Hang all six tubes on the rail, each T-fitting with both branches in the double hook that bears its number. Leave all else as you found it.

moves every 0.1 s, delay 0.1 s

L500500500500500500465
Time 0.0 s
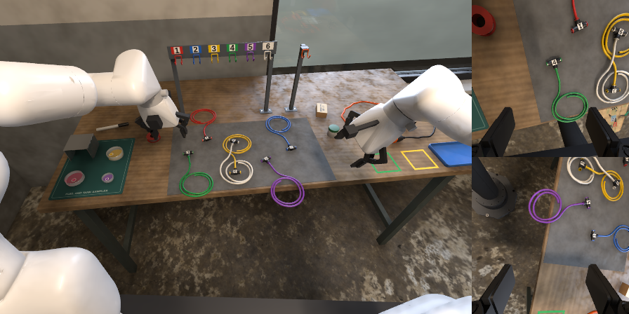C547 R579632375458590512471475592089e589551265 L446640402514598513599487495089e419554293

L503503503500499500500
L508508509501497501500
L513519514504491505500
L515530517508483509500
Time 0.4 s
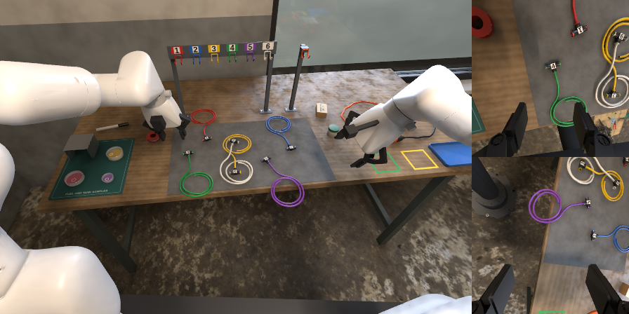C547 R579632375458590512471475592089e589551265 L448643405512598514599488498055e419555295

L515538516510480510500
L511539514511481508500
L507531511509487506500
L504523507505494503500
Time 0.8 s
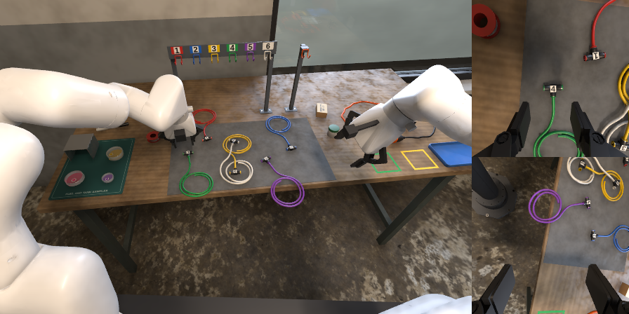C547 R579632375458590512471475592089e589551265 L453657411494596528597499524054e422558303

L501511504
L499505501
L501501500
hold
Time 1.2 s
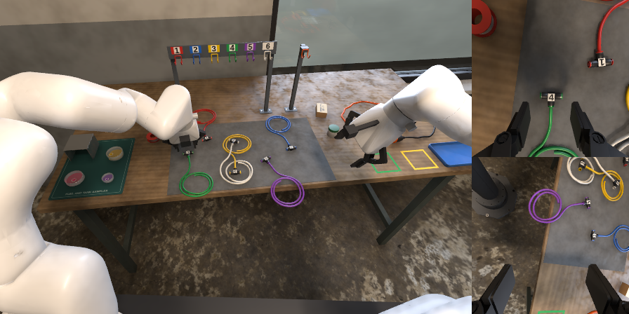C547 R579632375458590512471475592089e589551265 L454662413492595530596500527054e424560306

hold
L499507503
L499518506
L498525507
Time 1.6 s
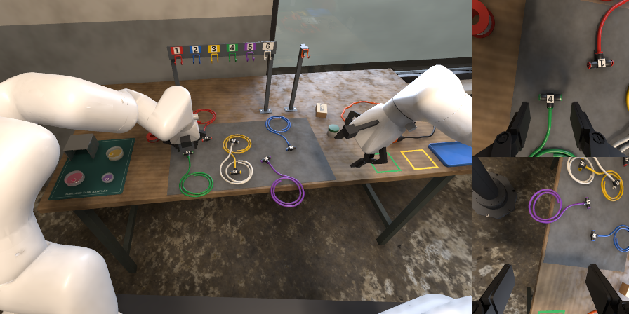C547 R579632375458590512471475592089e589551265 L454664413492595531596500526054e424560307

L499520507
L499512506501500500500
L499509502500500500475
L500504501
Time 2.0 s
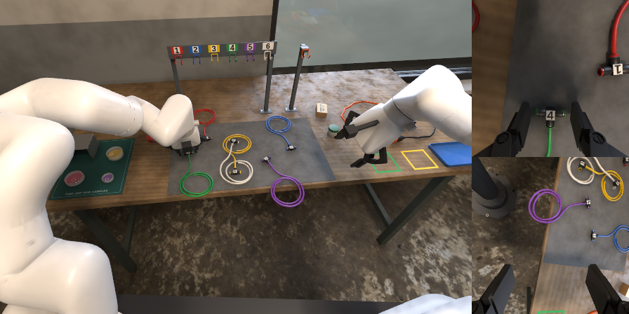C547 R579632375458590512471475592089e589551265 L453672416492595530596500527054e425564313

hold
hold
hold
L500494500
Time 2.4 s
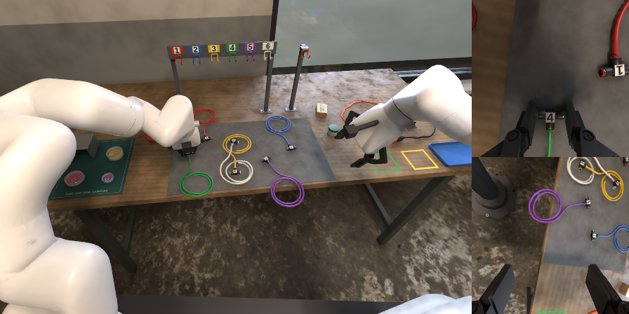C547 R579632375458590512471475592089e589551265 L454672416492595530596500527039e425564313

L500485500
L502467502501500500500
L505451503501500500500
L510439505504501501500
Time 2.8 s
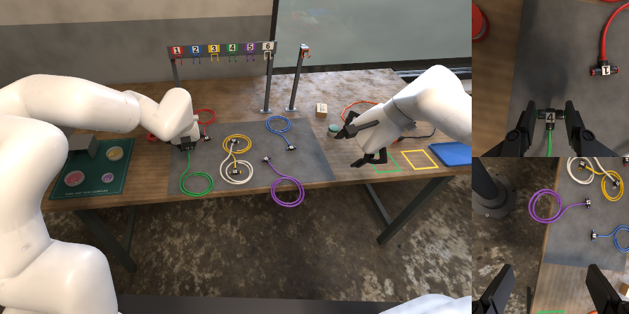C547 R579632375458590511471475592089e589551265 L454663416492595531596500526039e424562310

L514438506508502502500
L519442508513504503500
L522444511518504503500
L525449513520504503500
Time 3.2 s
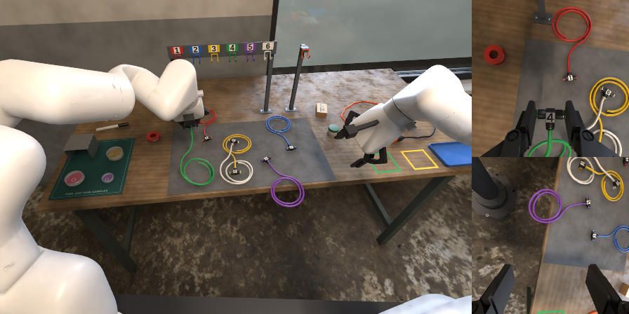C547 R579632375458590511471475592089e589551265 L461637419491589545597499522039e424557300

L528454515521504503500
L532456519522504504500
L534459522521504504500
L537465525521504504500
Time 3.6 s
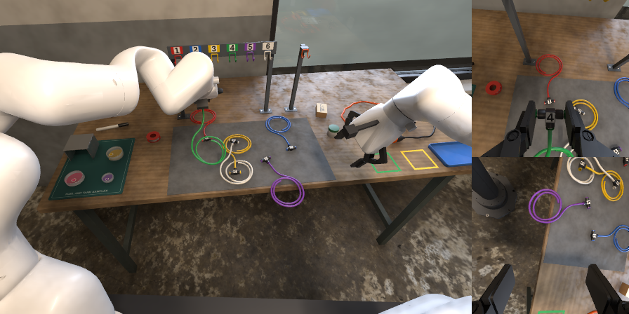C547 R579632375458590512471475592089e589551265 L473617427490570571599497516039e426556296

L537468528522503504500
L538473533520503504500
L538476539518502504500
L532482543514501503500
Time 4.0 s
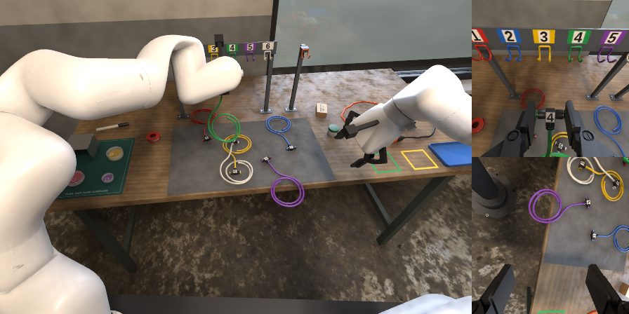C547 R579632375458590512471475592089e589551265 L489604439491546588599499511039e433560303

L524489544508501501500
L513494539
L505499527502501500500
L501499514
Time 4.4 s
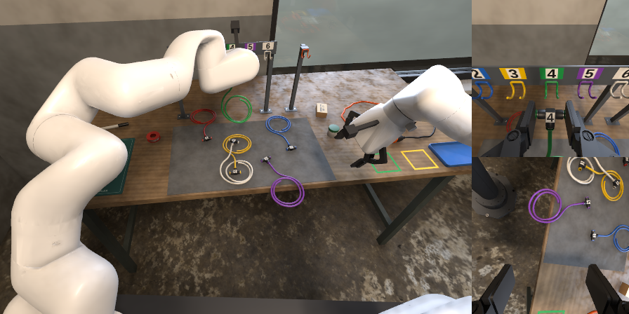C547 R579632375458590512471475592089e589551265 L498600456491538592599500510039e441572317

L499501506
hold
hold
hold
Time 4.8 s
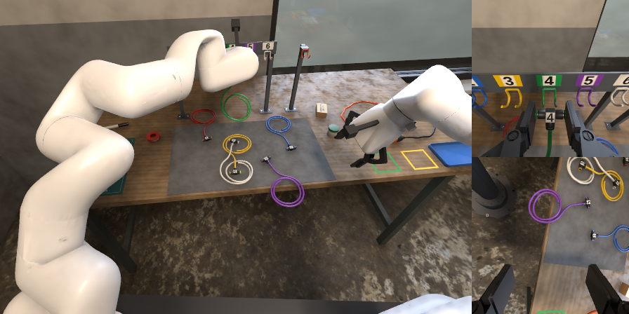C547 R579632375458590512471475592089e589551265 L498600458492536593600500509039e442574320

hold
L498500510500499500500
L497501520
L496507522
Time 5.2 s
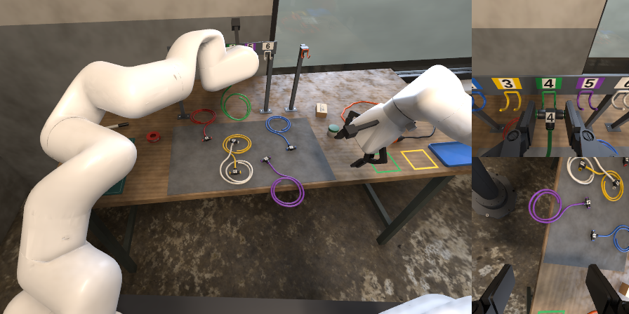C547 R579632375458590512471475592089e589551265 L498599461491536593599500510039e442576321

L498510516500500500500
L501510508
L500510503500500500515
hold
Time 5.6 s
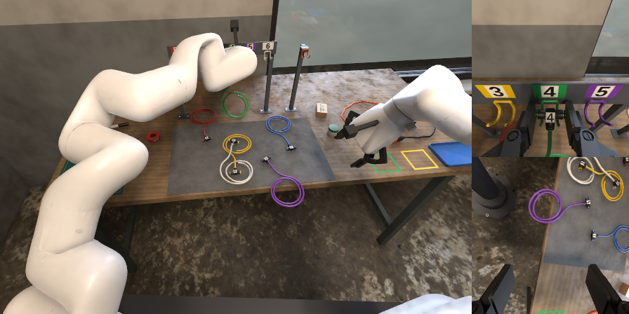C547 R579632375458590512471475592089e589551265 L497604467490537592599500510039e444583326

hold
hold
hold
hold
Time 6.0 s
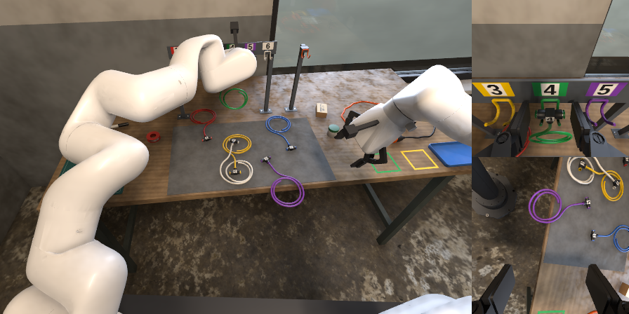C547 R579632375458590512471475592089e589551265 L497605467490537592599500510054e444583326

L501499491
L501499481
L498505469
L491519463499499498500e488469474
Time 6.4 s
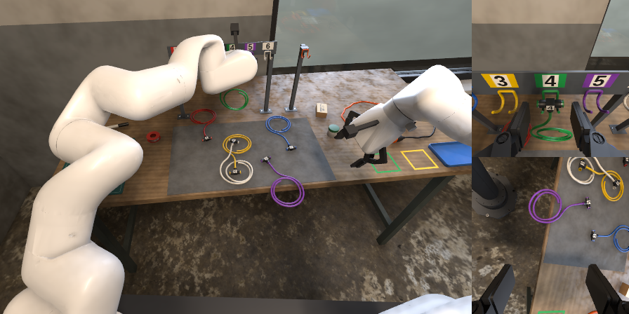C547 R579632375458590511471475592089e589551265 L498604463491537593599500510054e443579323

L482533465493497496500
L480539470487496495500
L479540475481494494500
L481540478478494494500
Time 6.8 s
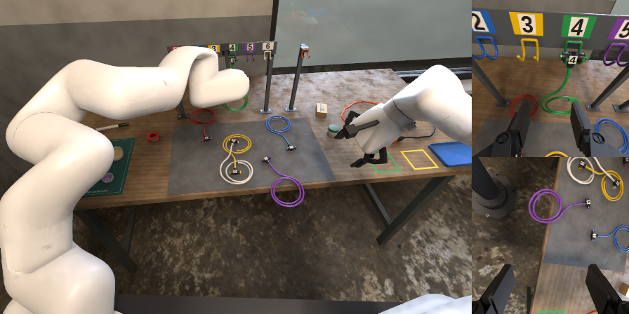C547 R579632375458590511471475592089e589551265 L492615449490545589599496513054e438568314

L481537480477494494500
L481538481477493495500
L482539482477493495500
L483540482477493495500
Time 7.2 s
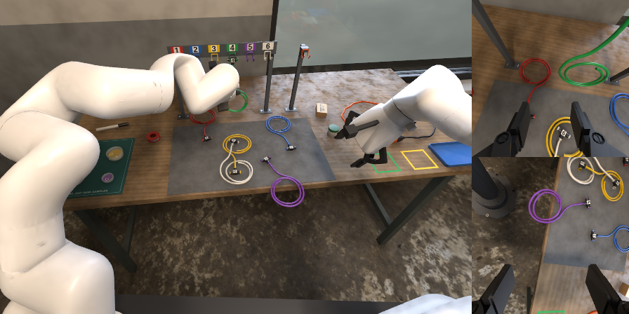C547 R579632375458590512471475592089e589551265 L483632440487571569597494524054e433567314

L481541484478493496500
L483541486479494496500
L484542490483495497500
L485539495489496499500
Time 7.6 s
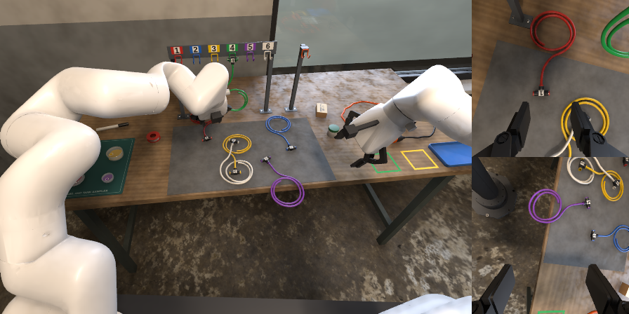C547 R579632375458590512471475592089e589551265 L476649433487590542594498535054e431570319

L491530499
L495518502
L497508503500500500500
L499503501
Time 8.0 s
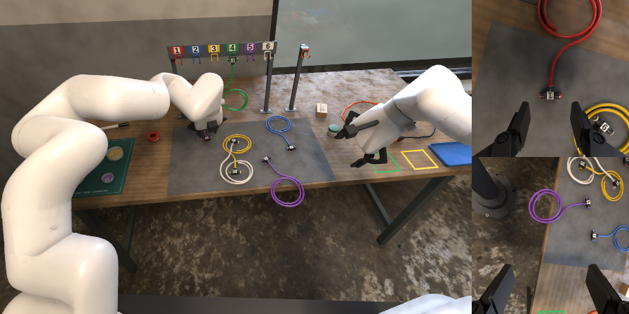C547 R579632375458590512471475592089e589551265 L472662432486593533592500539054e430574324

hold
hold
L499511504500502500500
L497522507500503500500
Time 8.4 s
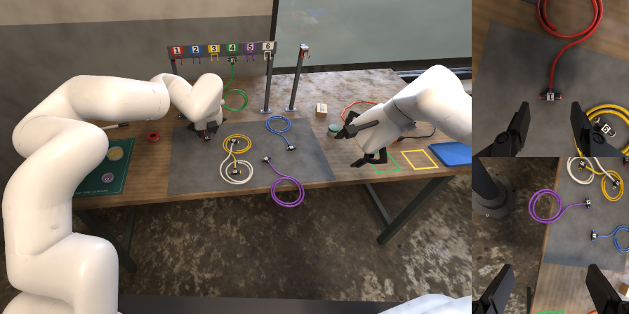C547 R579632375458590512471475592089e589551265 L472663432486593533592500538054e430574324

L495525508
L497516507500501499500
L500508505
L499508501500500500475
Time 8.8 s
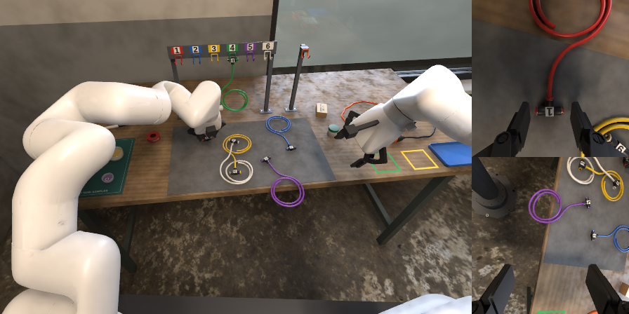C547 R579632375458590512471475592089e589551265 L471671435488594533594500535054e430579328

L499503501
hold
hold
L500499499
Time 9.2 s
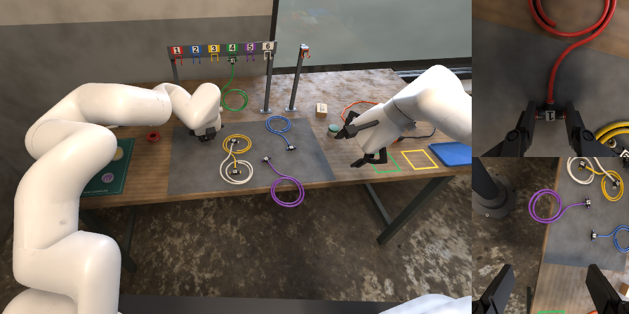C547 R579632375458590512471475592089e589551265 L470672436487594533593500536039e430580328

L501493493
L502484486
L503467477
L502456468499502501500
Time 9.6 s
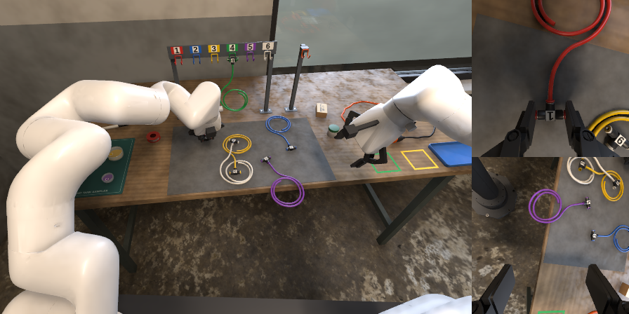C547 R579632375458590511471475592089e589551265 L471668431488593533594500535039e430576326

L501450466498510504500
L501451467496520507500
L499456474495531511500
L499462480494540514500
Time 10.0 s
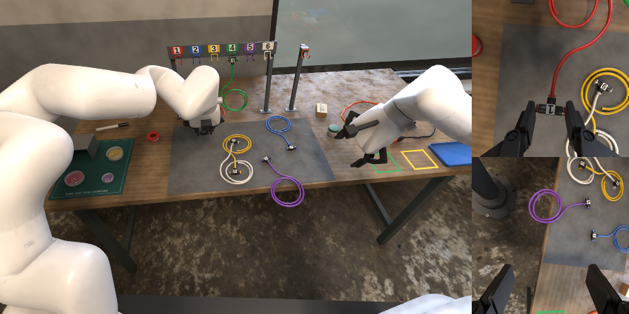C547 R579632375458590511471475592089e589551265 L471647418488593534599507515040e426563311

L499467485493544516500
L498467488493545517500
L496466491495545517500
L495467493497544517500
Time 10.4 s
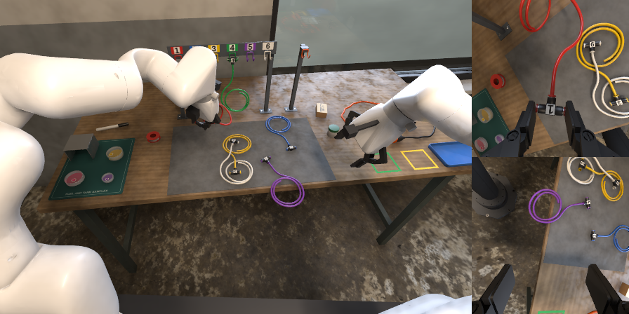C547 R579632375458590511471475592089e589551265 L470632412488593534583528453039e424558302

L492468497500544518500
L492469501502544519500
L489471505504544520500
L488472510506543522500
